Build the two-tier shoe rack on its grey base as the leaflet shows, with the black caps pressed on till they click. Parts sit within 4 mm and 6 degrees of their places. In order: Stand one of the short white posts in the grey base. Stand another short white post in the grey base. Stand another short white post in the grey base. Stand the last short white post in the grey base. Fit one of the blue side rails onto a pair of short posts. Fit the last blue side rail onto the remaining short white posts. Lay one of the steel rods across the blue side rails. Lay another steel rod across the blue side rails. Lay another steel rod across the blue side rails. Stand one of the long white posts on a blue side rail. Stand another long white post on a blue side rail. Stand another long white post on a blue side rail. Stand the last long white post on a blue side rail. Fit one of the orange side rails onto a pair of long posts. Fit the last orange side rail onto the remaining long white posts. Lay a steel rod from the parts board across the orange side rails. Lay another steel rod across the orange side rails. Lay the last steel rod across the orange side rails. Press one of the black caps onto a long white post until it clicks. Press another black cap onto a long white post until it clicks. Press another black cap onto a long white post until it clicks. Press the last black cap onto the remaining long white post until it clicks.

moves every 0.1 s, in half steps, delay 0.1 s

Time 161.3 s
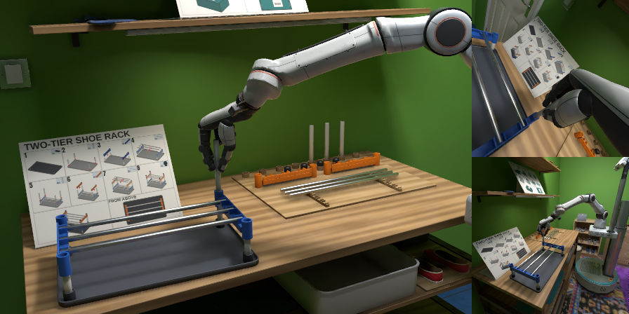C517 R483601571494599511419488558005t521552676i533577678m508580678r485561580l469560572e615515529

hold
hold
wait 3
R500506500
hold
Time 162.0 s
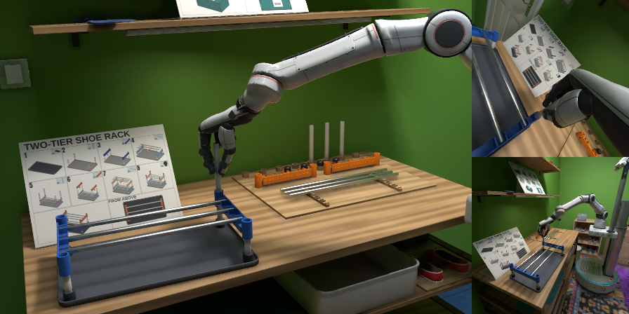C517 R483602571494599511419488558005t521552676i533577678m508580678r485561580l469560572e615516529

R501506498501500498500
hold
hold
Rt499506498m500495498
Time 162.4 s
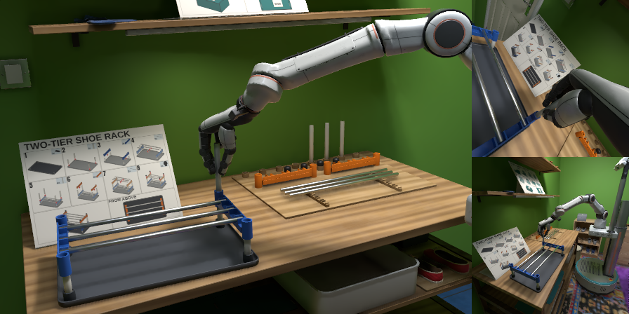C517 R484603571494599512419489558005t521552676i533577678m508581678r485561580l469560572e615516529

Rt500502499i500499500m500498499
Rt500499500i500501500m500501500
Rt500499500i500502500
Rt500498500i500503500m500502500
Rt500498500i500503500m500502500
Rt500494500i500507500m500506500r500499502l500499502
Rt500490500i500513500m500511500r500498506l500500504
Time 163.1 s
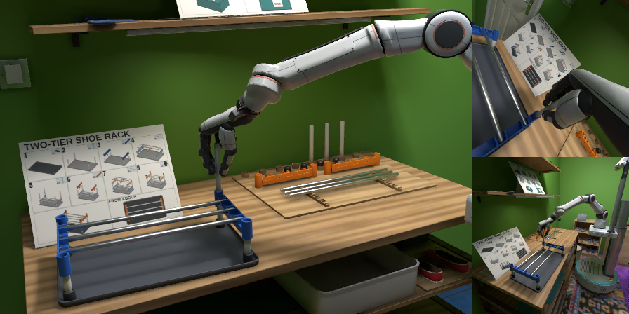C517 R484603571494599512419489558010t521550676i533579678m508583678r485561580l469560572e614516529

Rm501509500r500498505l500498505
Rr500498509l501497508
hold
Ri500501500r500499506l501499505
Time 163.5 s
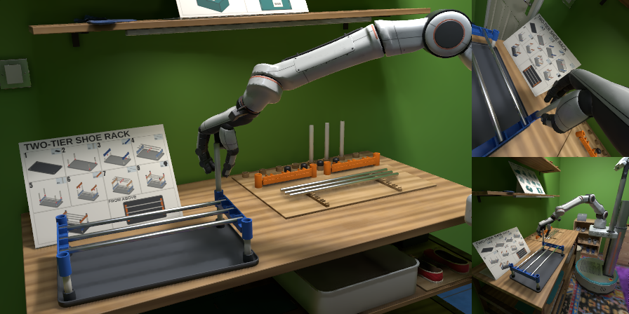C517 R484603571494599512419489558031t521540676i533592678m509593678r486558587l469557578e614516529

R499498498r500500503
R498480499r500500502l501500502
R501464502
R515464519r500500501
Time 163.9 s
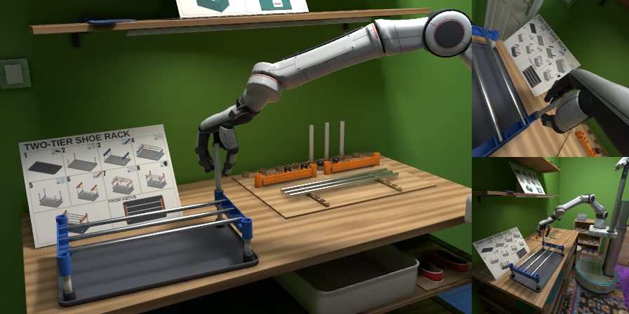C517 R484602571494599512419489558032t521540676i533593678m509593678r486557593l469556583e615516529

R529478536
R532488539
R529498534t500502500i500499500m500498500
R531502537500502500500t501503500r500500499
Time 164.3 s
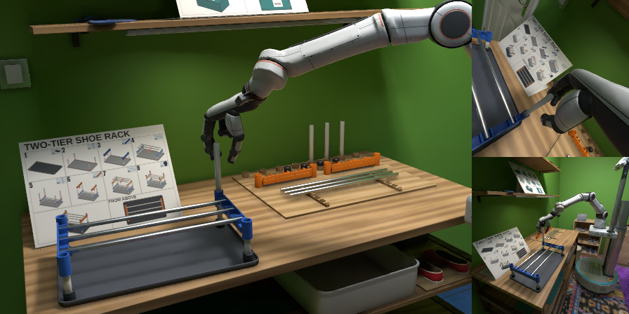C517 R488595577494599512419488558032t521540676i533593678m509593678r486557594l470556584e619511531

R540502548500504500500t500501500r500500501
R553500565500508500500t500502500i500499500m500498500r500500499
R563502576500510500500t500499500m499500500r500500501
R567502581500510500500m500501500
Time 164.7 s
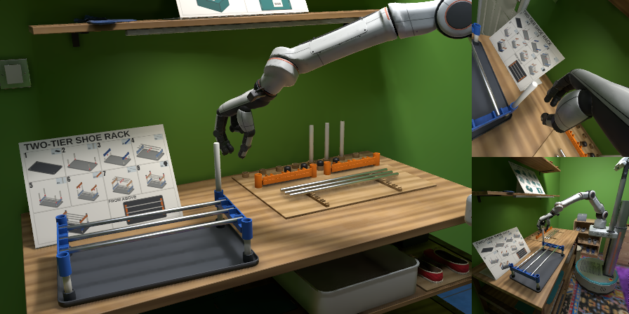C517 R495595587494599512420488559029t521542676i533592678m509591678r486557594l470556584e624506535

R568502579500508500500m500501500
R568500579500510500500
R568500579502510501500
R568500579502510501500
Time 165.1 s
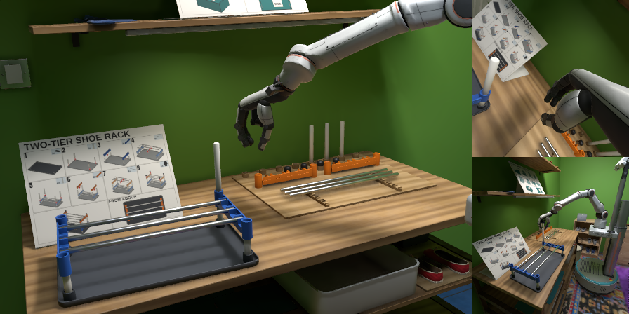C517 R512595607494599512426488566029t521541676i533591678m509592678r486557594l470556584e632501540

R569502582500510500500
R566500579500508500500
R568502579500508500500
R568500579500510500500
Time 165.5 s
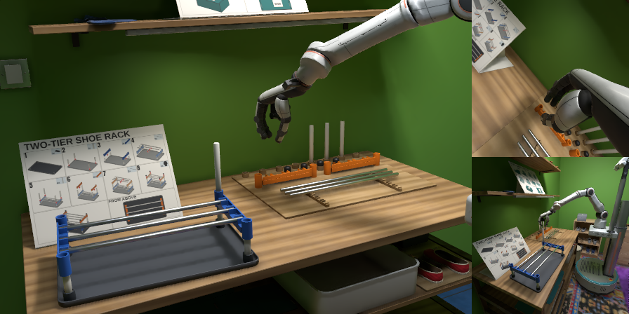C517 R527594626494599512430487571029t521541676i533591678m509592678r486557594l470556584e638498546

R567500581500510500500
R566500579502510501500
R568500579502510501500
R568498579500510500500
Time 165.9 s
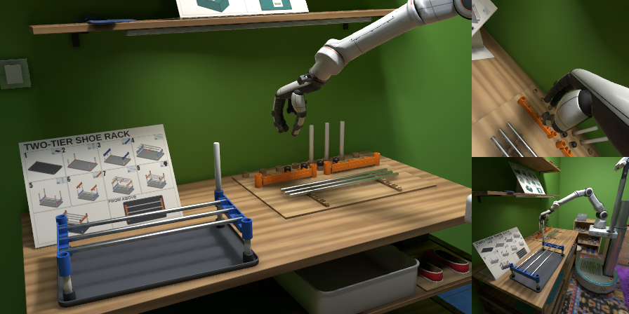C517 R542594644494599512436487575029t521541676i533591678m509592678r486557594l470556584e643498552

R568500579500510500500
R568500579502510501500
R568500579502510501500
R567500581500510500500
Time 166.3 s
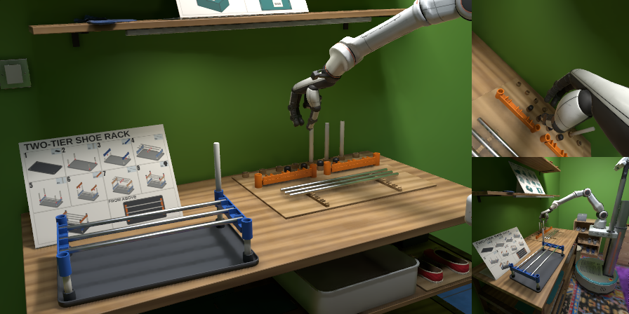C517 R556594662494599512441487580029t521541676i533591678m509592678r486557594l470556584e648499558

R567500581500508500500
R569498582502508501500
R570498580502510501500
R568498579502510501500
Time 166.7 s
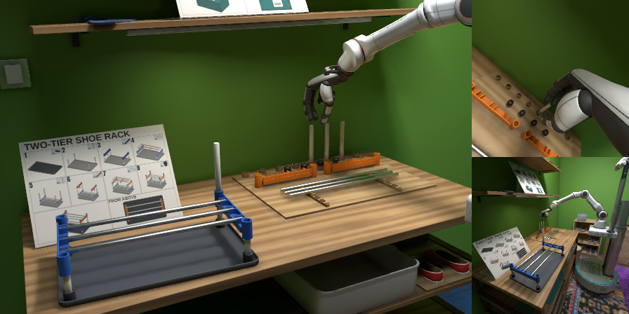C517 R571594680494599512447487584029t521541676i533591678m509592678r486557594l470556584e652503566

R566500579502510501500
R568500579502510501500
R568500579502510501500
R566500579502510501500
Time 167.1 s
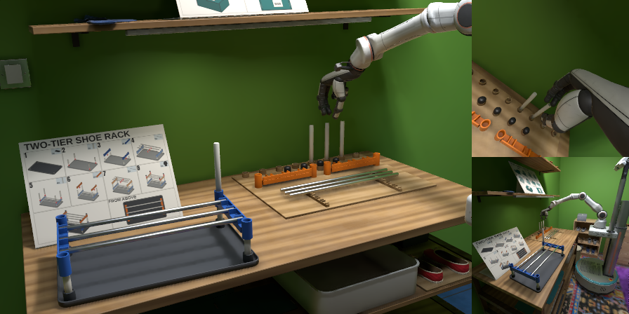C517 R586593699495599512453487587029t521541676i533591678m509592678r486557594l470556584e656509575

R563506574502508501500
R548520555502506501500
R526532531
R507524511
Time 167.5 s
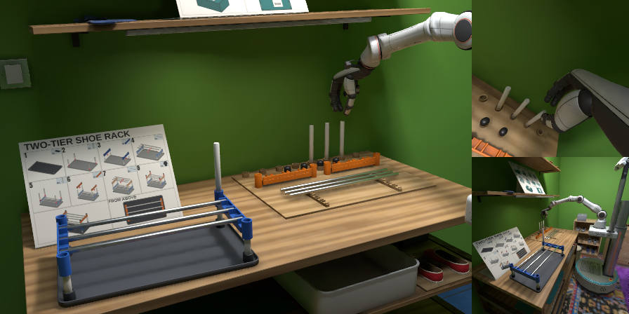C517 R599595715495599512458487590029t521541676i533591678m509592678r486557594l470556584e659519584

R502508501
hold
R499498496502502501500
hold
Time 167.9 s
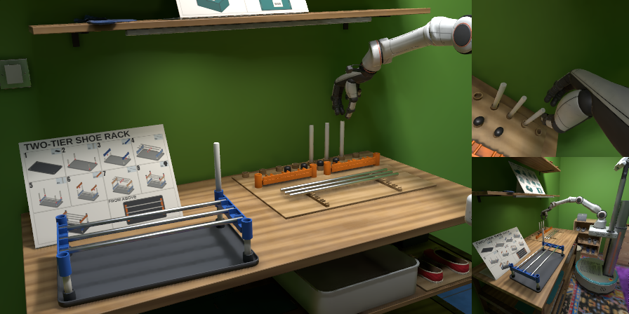C517 R601598717495599512459486590029t521541676i533591678m509592678r486557594l470556584e659521586

hold
R499502498
hold
R498514499
R494536505
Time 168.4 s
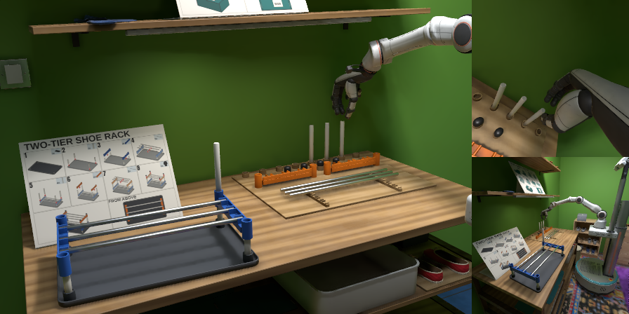C517 R601598717494599513460486590029t521541676i533591678m509592678r486557594l470556584e659521585

R494560506
R495574503
R498580499
R499582498
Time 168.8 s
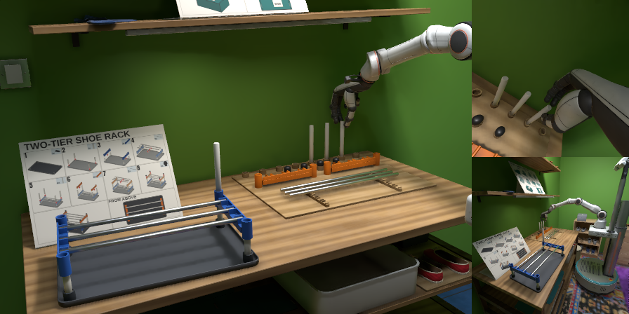C517 R600609718495599512459486590029t521541676i533591678m509592678r486557594l470556584e658526588

R499572498t500504500i500496500m500495500
R499562496
R499540498t500504500i500496500m500495500
R499518498t500504500i500496500m500495500
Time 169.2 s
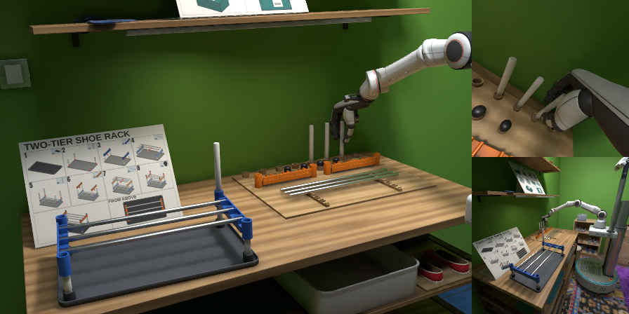C517 R600625718494599512459486590023t521544676i533588678m509588678r486557594l470556584e657532591

Ri500496500m500495500
Rt500504500i500496500m500495500
Rt500504500i500496500m500495500
Rt500504500i500496500m500495500
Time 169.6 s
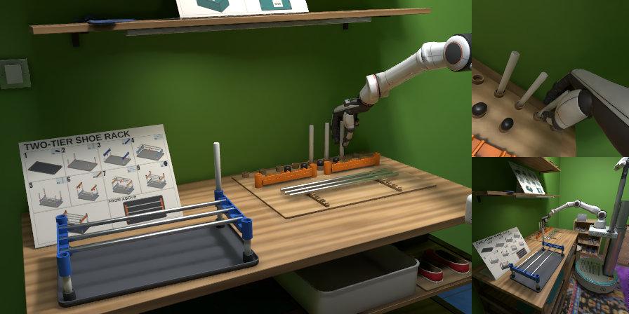C517 R600627718494599513460486590015t522548676i533584678m509583678r486557594l470556584e657533591

Rt500504500i500495500m500494500
Rt499499500i500495500m500500499
R501490498i500497500
R501474498t500505498i500500499m500497498r500500499
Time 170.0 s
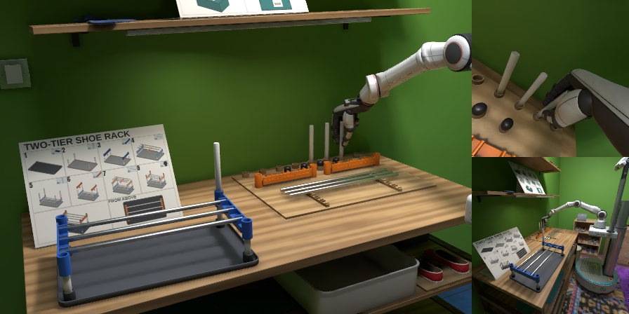C517 R600627718494599513460486590008t522550677i534579678m509578679r486557594l470556584e657533591

R499462498t501510498i500500499m500494499r500500496l501500496
R499464498t501509498m500495499
R499474498i499498499r500500496l501501496
Ri499497499m499495498r500500496l501501496
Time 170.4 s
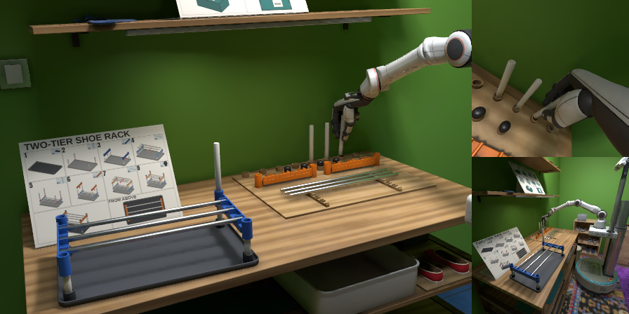C517 R600622718494599513460486590006t522551677i534579678m509578678r486557592l470556582e657530590

Rr500500496
R499500498t500508498r500501496l500501497
Rr500501496l500501497
Rr500501496l500501497
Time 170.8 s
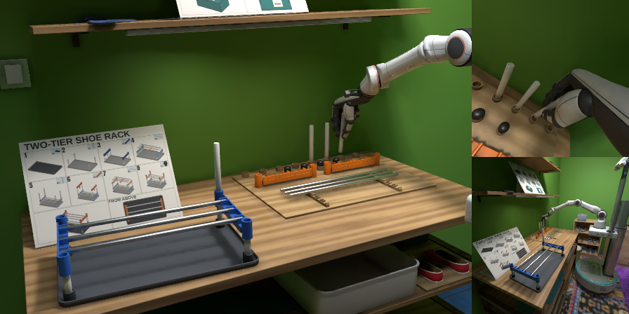C517 R600619718494599513460486590006t522551677i534579678m508577678r486557586l470557577e657530590

hold
R499498496r500501497l500501497
hold
R499498498r499502498l500501498
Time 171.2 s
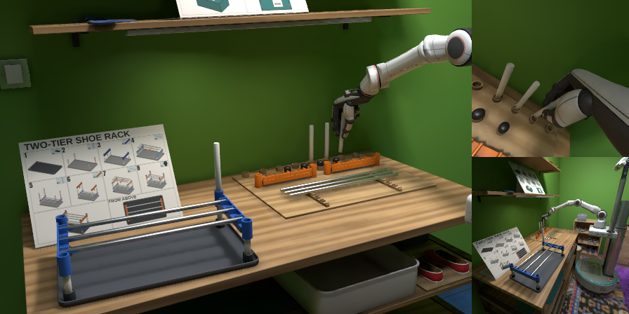C517 R600619718494599513460486590006t522551677i534579678m508577678r486558582l469558574e658529590

hold
hold
R495472488r500502499
R491446474501498498500
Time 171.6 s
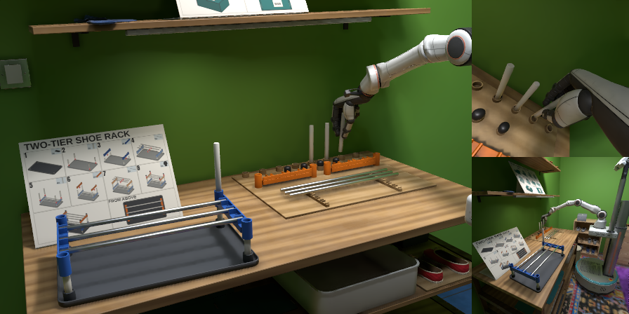C517 R600619718494599513460486590006t522551677i534579678m508577678r486560580l469559572e657529590

R482438442501496498500
R473460412499494498500t500509497i499496499m500494497
R467472396498494499500t500510497
R466480391498494499500
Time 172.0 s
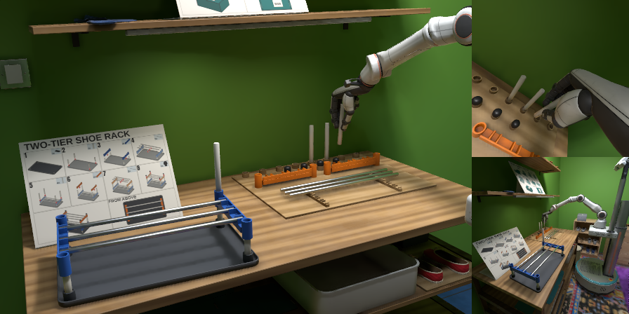C517 R596608707494599513457486589006t522551677i534579678m508577678r486561579l469559572e658515581

R465484391499494498500
R465482391499492498500
R465482391497492497500
R466484391497494497500
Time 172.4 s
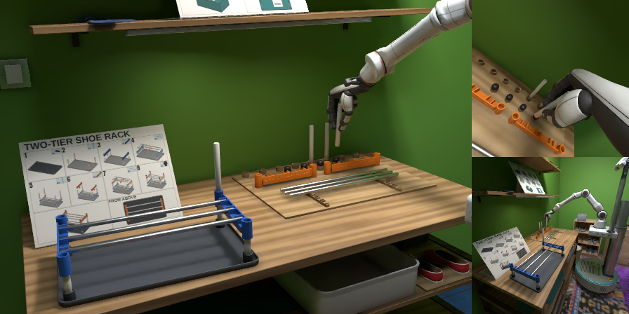C517 R589602681494599514452485587005t522552677i533579678m509577678r486561579l469559572e658500567

R463486390497494497500
R461484390496494499500
R460486391496494499500
R460486391499492498500
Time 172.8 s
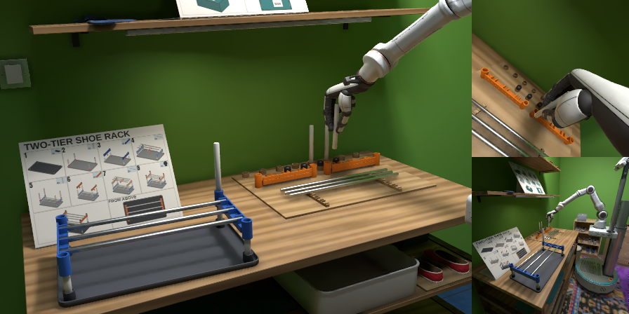C517 R582599661494599513449486585005t522552677i533579678m509577678r486561579l469559572e659491553

R458488391499492498500
R458488391499494498500
R456490390497494497500
R456490390496492499500
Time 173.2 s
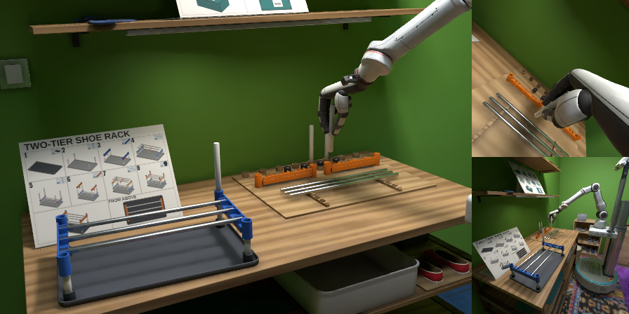C517 R573594636494599513444486581005t522552677i533579678m509577678r486561579l469559572e662485541

R454492390498492499500
R454494392499492498500
R451494393499492498500
R451494395498492499500t499509497m500494497
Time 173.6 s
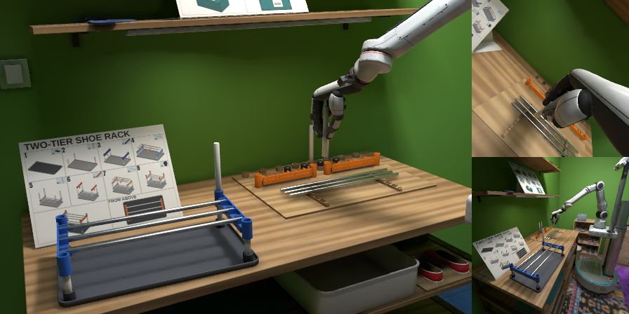C517 R564591613494599513439486578005t522552677i533579678m509577678r486561579l469559572e664481531

R449496392498492499500
R448496396498492499500
R446498396497492497500
R443498399497492497500
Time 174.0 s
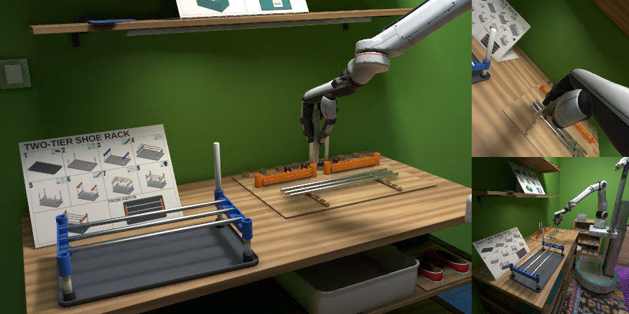C517 R554589591494599512435487575005t522551676i533579678m509577678r486561579l469559572e665480525

R441500400498492499500
R438502401498490499500
R436504403498490499500
R433504406498492499500
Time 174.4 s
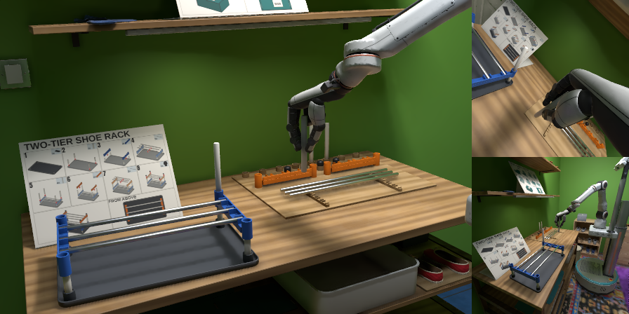C517 R542589570494599512430488571005t522551676i533579678m509577678r486561579l469559572e661481521

R432508408499492498500
R429508411498490499500
R426510413500490500500
R426510413500490500500
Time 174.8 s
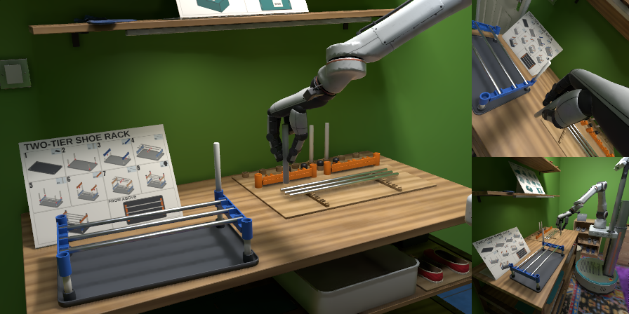C517 R527589550495599511426489566005t522551676i533579678m509577678r486561579l469559572e652484517

R426510413498490499500
R426510413498490501500
R430512416499490502500
R433518419500492500500
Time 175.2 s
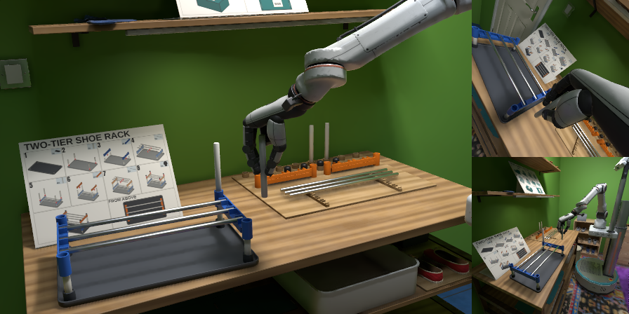C517 R512591531495599511421490561005t522551676i533579678m509577678r486561579l469559572e640490513

R451530441500494500500
R473540466
R487528488
hold
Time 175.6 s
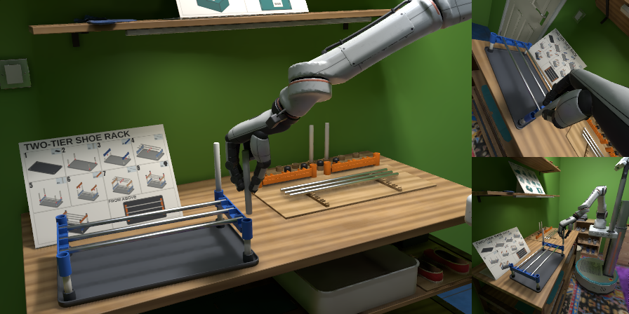C517 R503597520496599511419490558005t522551676i533579678m509577678r486561579l469559572e631497508

R498502499
hold
hold
hold
R498504501
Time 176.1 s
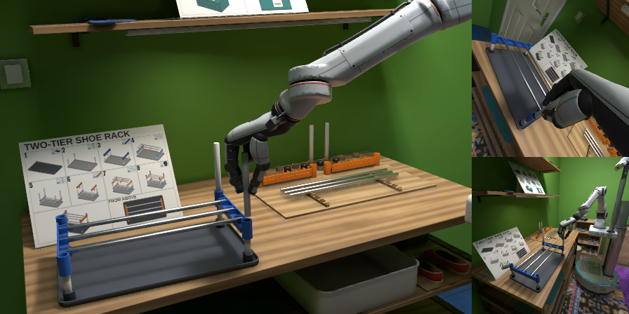C517 R503597520495599511419489558005t522551676i533579678m509577678r486561579l469559572e630497508

R498506501
hold
hold
hold
R498506499497500503500
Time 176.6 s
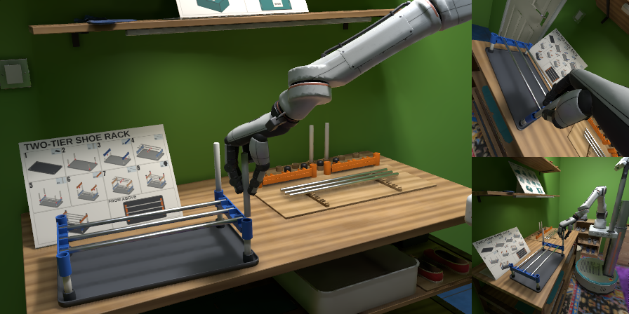C517 R503598520495599511419489558005t522551676i533579678m509577678r486561579l469559572e630497508

R498512499494500505500
R498524499
R496534499
R498538499
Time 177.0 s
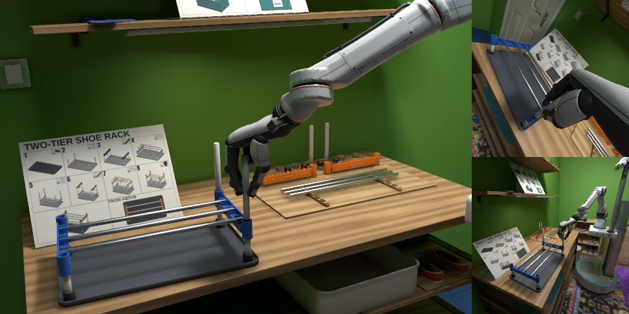C517 R503599520493599508419489558005t522551676i533579678m509577678r486561579l469559572e630497509

R499530498
R499516498
hold
hold
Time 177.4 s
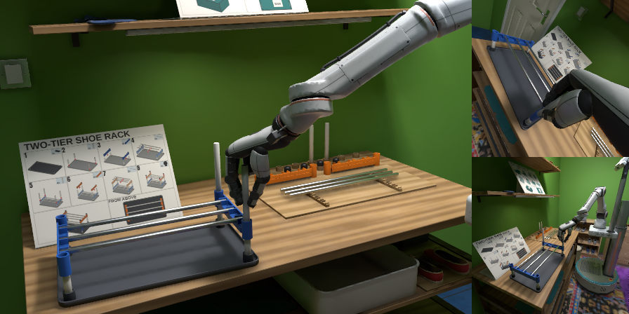C517 R502605520493599508419489558005t522551676i533579678m509577678r486561579l469559572e628499508

hold
Rt499505499i500498500m500497499
Rt499500500i500499500m500499500
Rt500499500i500501500m500501500
Rt500499500i500502500m500502500
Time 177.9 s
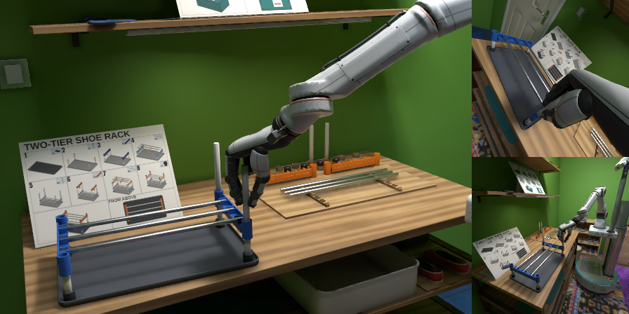C517 R502605520493599508419489558006t522550677i534579678m509577678r486561579l469559572e628499509

Rt500498500i500503500m500503500
Rt500497500i500503500m500503500
Rt500492500i500509500m500511500r500497504l501498505
Rt500491500i500511500m500513500r500496505l500498505
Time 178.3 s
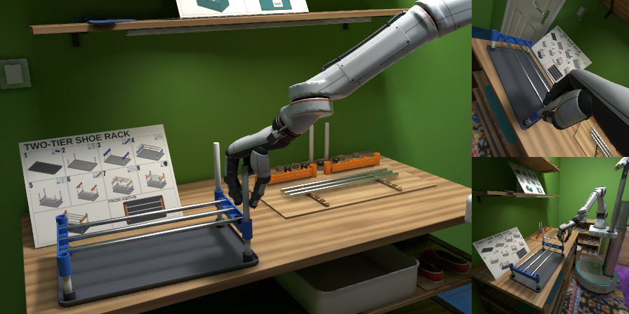C517 R502606520493599508419489558013t522547677i534583678m509581678r486561580l469559572e628499509

Rt500494500r500497508l501497508
Rl500499505
Rl500500504
Rr500500503l501500502
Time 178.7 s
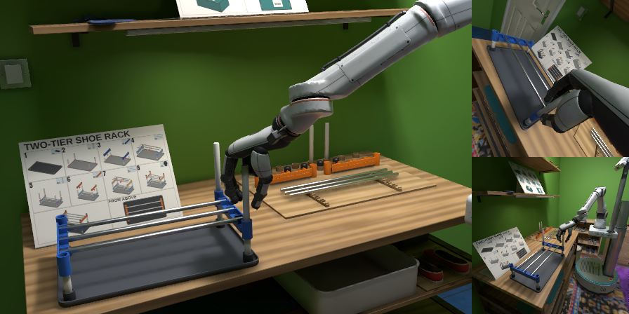C517 R502606520493599508419489558032t522540677i534593678m509593678r486557588l469556580e628499509

R501492498r500500503l501500502
R500472500r500500503l501500502
R507464511r500500503l500500502
R522470530r500500503
